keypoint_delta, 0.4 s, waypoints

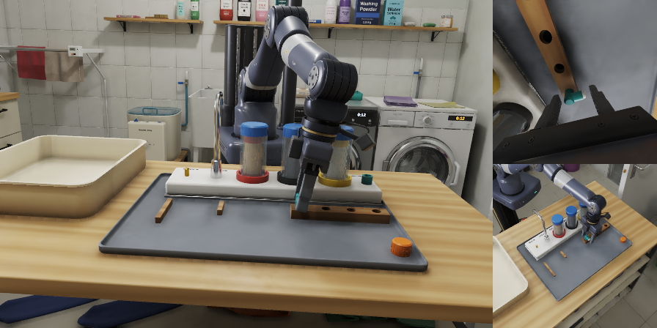R 113 273 716, -17 98 2, -7 0 -100, 55. Camera 318, 1 28 96, 100 -3 0

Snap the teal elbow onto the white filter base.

R500500500497500457503499544
